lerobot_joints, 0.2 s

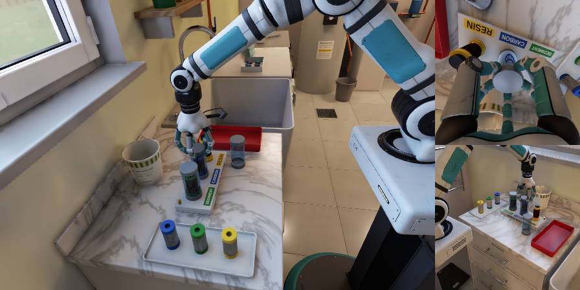R joints 10 36 88 0 56 -58, 651 -101 152, 0 1 -100, 67 75 0, 50, tips 0 -32 146, 31 -11 146, 19 28 146, -19 27 146, -31 -10 146. Torso joints 846. Base. Camera 479 557 650, 12 -80 -59, -99 -9 -8
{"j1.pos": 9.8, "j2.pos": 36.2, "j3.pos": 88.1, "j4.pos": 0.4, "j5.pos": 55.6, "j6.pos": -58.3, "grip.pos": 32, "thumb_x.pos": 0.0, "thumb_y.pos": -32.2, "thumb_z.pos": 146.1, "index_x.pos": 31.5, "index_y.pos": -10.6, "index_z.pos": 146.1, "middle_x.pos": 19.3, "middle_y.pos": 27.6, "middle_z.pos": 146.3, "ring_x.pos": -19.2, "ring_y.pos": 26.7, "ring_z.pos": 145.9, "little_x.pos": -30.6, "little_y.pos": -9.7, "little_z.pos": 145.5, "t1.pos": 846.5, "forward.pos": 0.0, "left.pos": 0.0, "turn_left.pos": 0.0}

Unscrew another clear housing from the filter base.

{"j1.pos": 9.8, "j2.pos": 36.0, "j3.pos": 88.2, "j4.pos": 0.4, "j5.pos": 55.8, "j6.pos": -84.2, "grip.pos": 22, "thumb_x.pos": 0.0, "thumb_y.pos": 0.8, "thumb_z.pos": 127.0, "index_x.pos": -11.2, "index_y.pos": 3.0, "index_z.pos": 116.5, "middle_x.pos": -4.4, "middle_y.pos": -10.5, "middle_z.pos": 116.8, "ring_x.pos": 8.1, "ring_y.pos": -6.6, "ring_z.pos": 116.9, "little_x.pos": 8.6, "little_y.pos": 2.8, "little_z.pos": 118.5, "t1.pos": 846.6, "forward.pos": -0.1, "left.pos": 0.0, "turn_left.pos": 0.0}
